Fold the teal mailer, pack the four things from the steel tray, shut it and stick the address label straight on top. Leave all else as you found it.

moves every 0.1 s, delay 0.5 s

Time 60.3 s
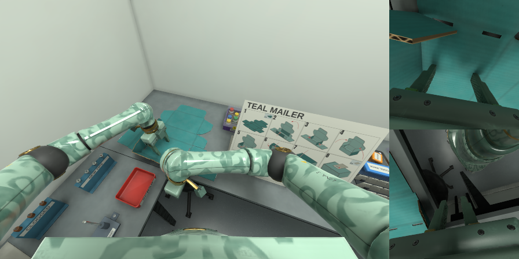C550 R483640295497600502460500408028e557588296 L459640342524597490540500592073e401580292 E500550

R508501516500500500506
R506501514
R505500514500500500507
R504500516
R501500518499500500506
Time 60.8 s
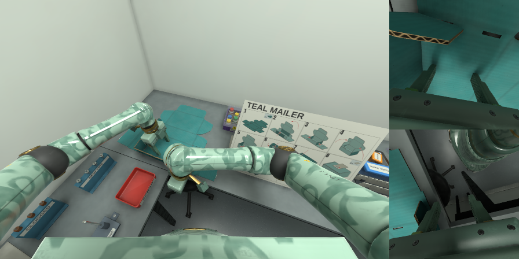C550 R486640301496600502461500408064e560587297 L459640342524597490540500592073e401580292 E500550

R495500519
R489500519500500500500
R485500518
R483500516500500500484
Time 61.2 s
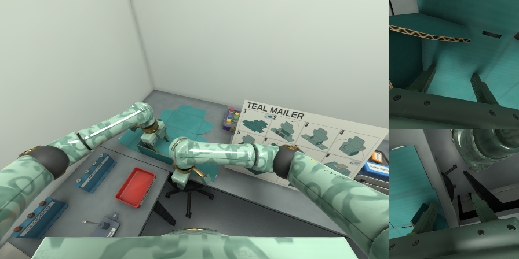C550 R488640306497600502461500408070e562587297 L459640342524597490540500592073e401580292 E500550

R483500514e480500500
R483501513500500500468
R483501510
R483500508501500500480
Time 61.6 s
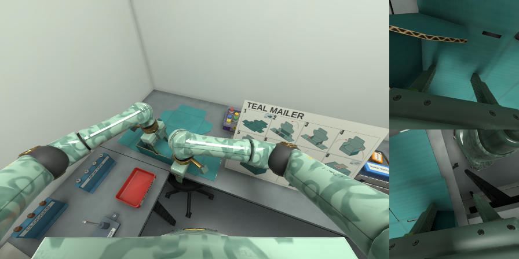C550 R484640313497600501461500408076e557585299 L459640342524597490540500592073e401580292 E500550

R486500506
R490500504500500501490
R494500503500500501479
R496500502
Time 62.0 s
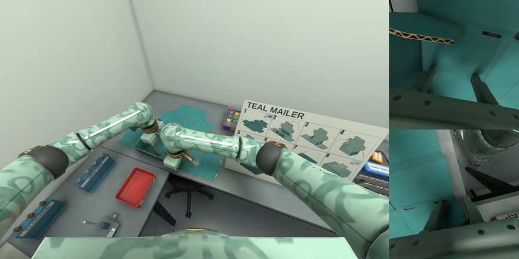C550 R477640318497600501461500408027e549584299 L459640342524597490540500592073e401580292 E500550

hold
hold
R497500502499500500510
R497500502
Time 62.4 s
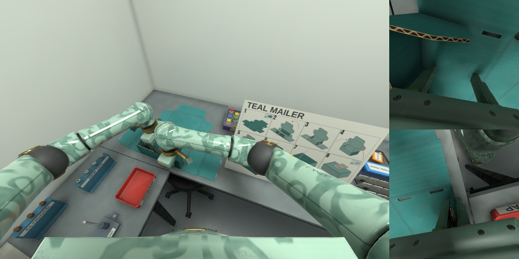C550 R473640320497600502461500408008e544584298 L459640342523597490540500592073e401580292 E500550

R498500502500500500500
R500500501
R500497501500500500497
R501479501500500500509
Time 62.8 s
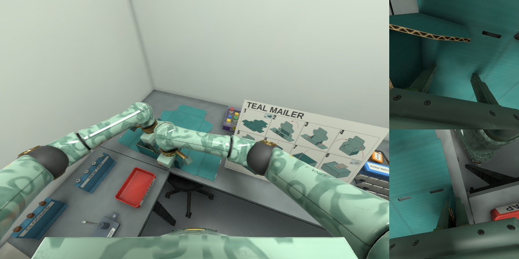C550 R473640320497600502461500408019e544583298 L459640342523597490540500592072e401580292 E500550

R502458502
R510449507500502499496
R521453513500505498491
R535466521501507497500
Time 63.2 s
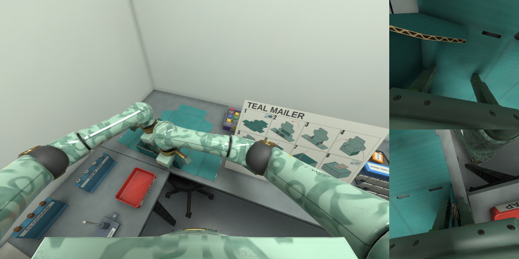C550 R473639320497600502461501408016e544583298 L459640342524597490540500592072e401580292 E500550

R546481528501508496500
R551494530502508496500e536493504
R551502530502509496492e535499499
R548514528502509496500e530506495
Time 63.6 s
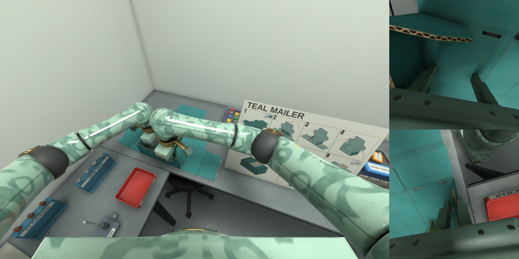C550 R477622322498600503458502409008e548574305 L460640342524597490540500592071e401580292 E500550

R544525527502508496500 L499510498
R538536523502508497500
R531541519502508497500
R520541512502506497500
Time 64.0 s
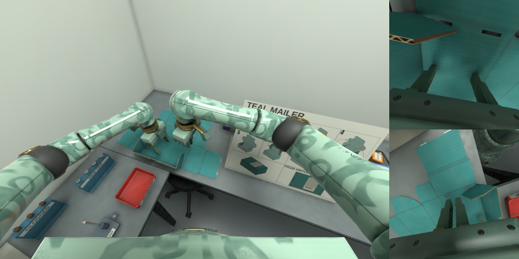C550 R496617333503600505447506415000e562569307 L459640342524597490540500592071e401580292 E500550

R510536507
R503527503501501500500
R501517501
R499508500
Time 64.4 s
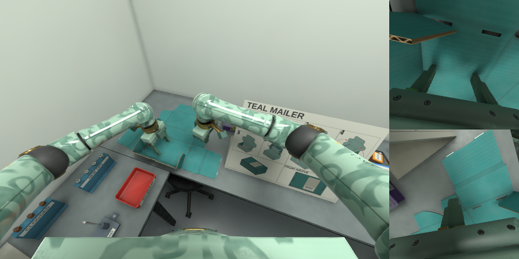C550 R513630343508599507438511422000e570576303 L459640342524597490540500592071e401580292 E500550

hold
hold
R494502506500499500500
R490502512500497500500
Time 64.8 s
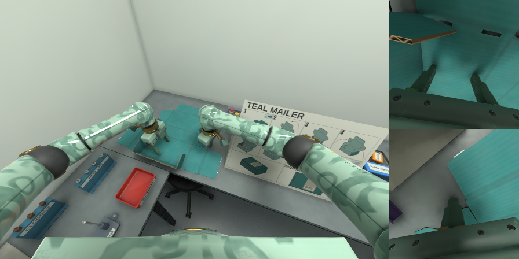C550 R516642345510599508436512424000e570581300 L459640342524597490540500592071e401580292 E500550

R490501512
R494499506
R497496503
R497492503
R496487502
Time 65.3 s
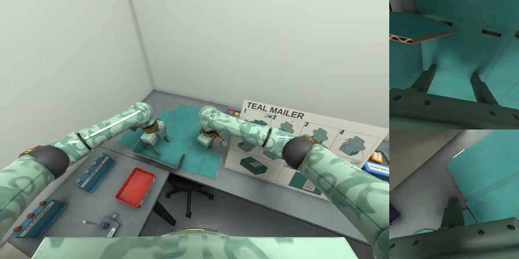C550 R514642346510599508437513423000e567580301 L459640343524597490540500592071e401580292 E500550

R494484502
R491482503
R488481505
R485483506
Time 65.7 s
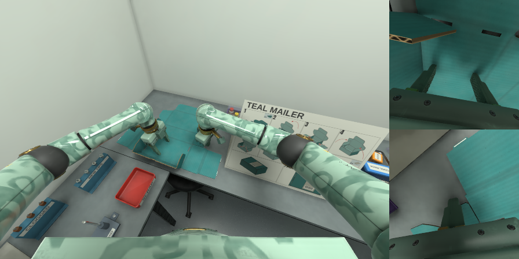C550 R513641348510599508438513422000e566579302 L459640342524597490539500592072e401580292 E500550

R484486507
R482491507
R479495508
R477501509
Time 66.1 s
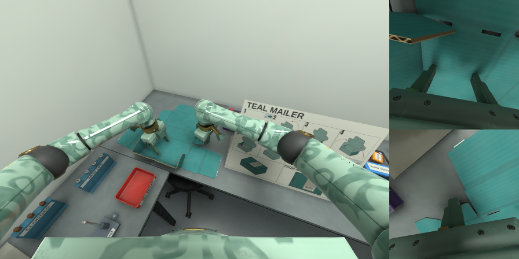C550 R511635349510599508438513422000e564576304 L459640342524597490539500592072e401580292 E500550

R478505509
R480508508
R483510507
R485512506
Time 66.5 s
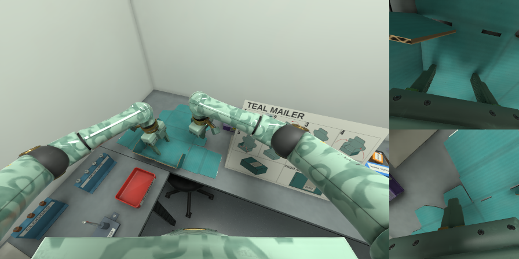C550 R503629352510599508438513422000e557573306 L459640342524597490539500592072e401580292 E500550

R488514505
R491515504500500500500
R493515504
R495513503
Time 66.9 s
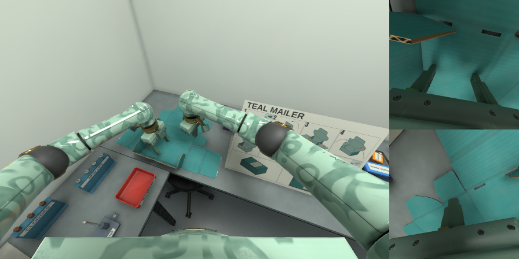C550 R496632355510599508438513423000e545572305 L459640342524597490539500592072e401580292 E500550

R497507501
R500488502500501500500
R502471502500504501510
R503474502500509502508
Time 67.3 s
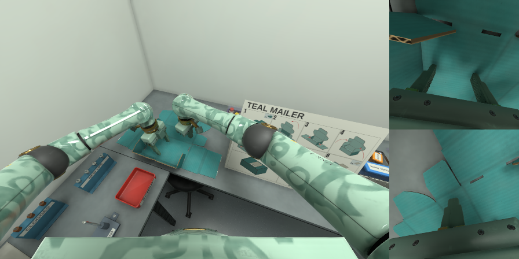C550 R491637357510599508438513422000e537572303 L459640342524597490539500592072e401580292 E500550

R504487502499514502505
R503495501498517502500
R502495501499517503504
R502495501499517503500
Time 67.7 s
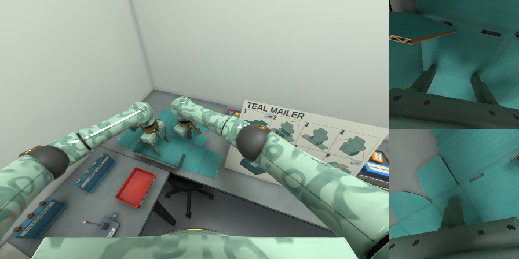C550 R490636357510599508437513423000e538571304 L459640342524597490539500592072e401580292 E500550

R503496501499517502504
R503496501498517502500
R503496502498517502505
R504496502498517502500
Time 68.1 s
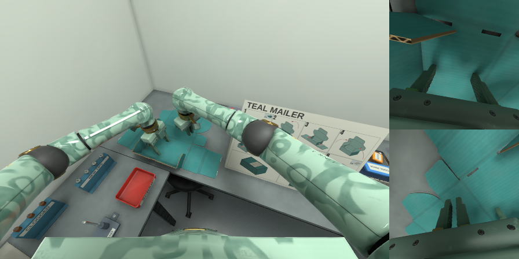C550 R492630358507600505421509440013e540570305 L459640342524597490539500592072e401580292 E500550

R504497502499517502504
R504497502498517502500
R504498502498517501500
R504498502498517501500
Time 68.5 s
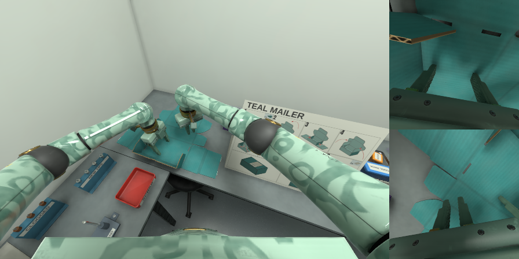C550 R493628358505600502409505458022e541569306 L459640342524597490539500592072e401580292 E500550

R505498501498517501500
R505498502498517501500
R505498502498517501503
R505499502497517501500
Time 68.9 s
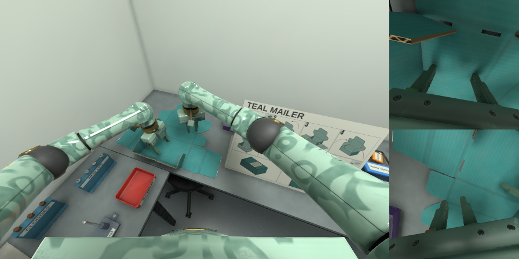C550 R495627358502600499402502482026e543568306 L459640342524597490539500592072e401580292 E500550

R505499502497517501500
R504499502497517501500
R504499502498515500500
R503499501498510500500
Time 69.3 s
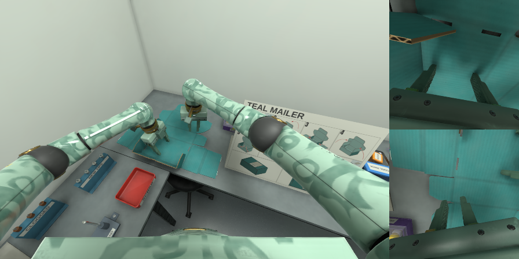C550 R497626359500600496400500507026e544568307 L459640342524597490539500592072e401580292 E500550

R501500501
hold
hold
hold
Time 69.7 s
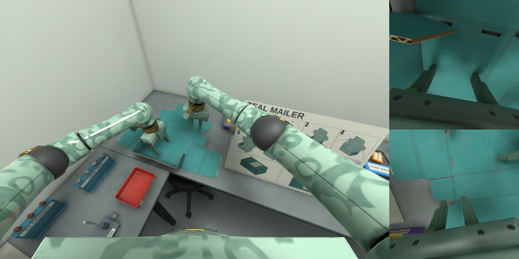C550 R499625359497600493405500531029e545568307 L459640342524597490539500592072e401580292 E500550

hold
R500501500
hold
R500501500
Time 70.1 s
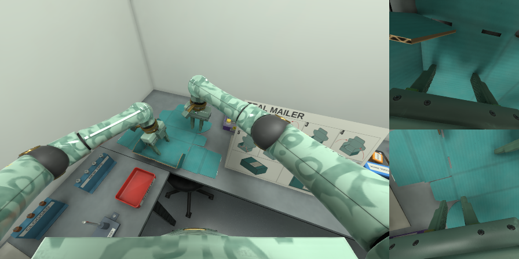C550 R499625359497600492407500537029e545567307 L459640342524597490539500592072e401580292 E500550

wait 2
R504503497503493500494
R508505494505487499488e523510499
R511507493506484499500e525510498
R510507493505483499495
R510507493505483498500
R510506493505484498496
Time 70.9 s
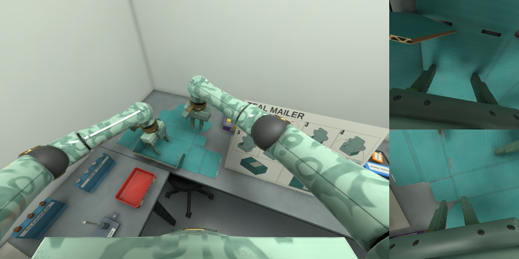C550 R499625359497600492407500536029e547569307 L459640342524597490539500592072e401580292 E500550

R510506493505484498500
R510507493505483497494
R510507493505483497500
R510507493505484497500
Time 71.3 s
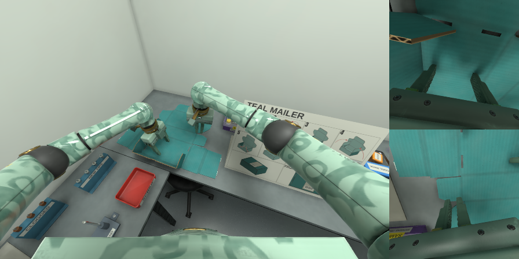C550 R503628356499600500401499513012e557573306 L459641342524597490539500592072e401580292 E500550

R510507493505484497500
R509508493504484496500
R509508494504484495500
R509509494504485495500
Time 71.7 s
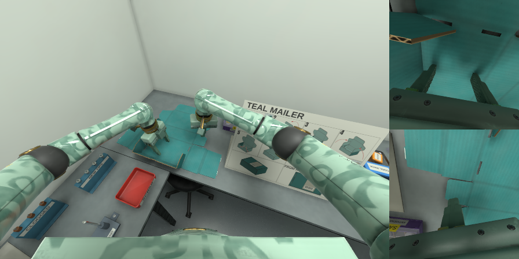C550 R508631352502600509401504486000e564577303 L459641342524597490539500592072e401580292 E500550

R508514494504487496500
R507518495503490497500
R504517497501494498500
R501512500
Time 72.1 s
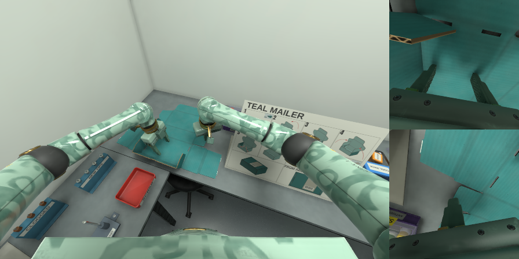C550 R512634350504599516406510466000e570579301 L459641342524597490539500592072e401580292 E500550

R495506503
R491502504
R491502504
hold
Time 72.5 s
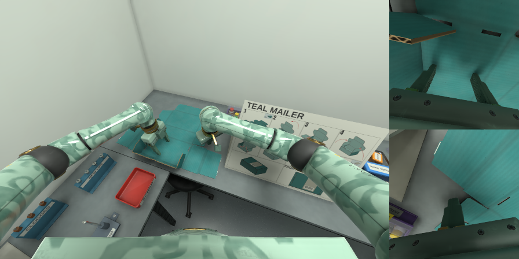C550 R515640347506597522414516451000e573583298 L459641342524597490539500592072e401580292 E500550

hold
hold
R496497502
R495493503
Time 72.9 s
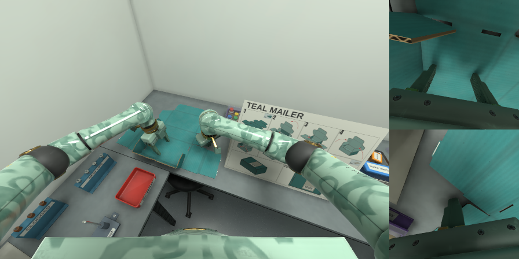C550 R513642348507597521415517450000e571583299 L459641343523597490539500592072e401580292 E500550

R493488503
R492486504
R490485504
R488485505
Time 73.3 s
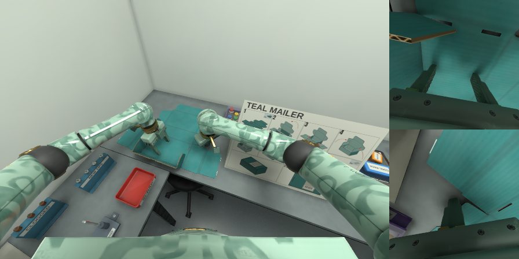C550 R513642348507597521415517450000e570583299 L459641342523597490539500592072e401580292 E500550

R486486505
R484488506
R480491508
R476495509
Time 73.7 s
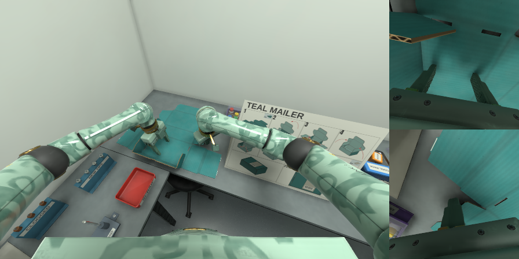C550 R511636349507597521415517451000e569581300 L459641342523597490539500592072e401580292 E500550

R475501509
R477504509
R480507508
R482510507
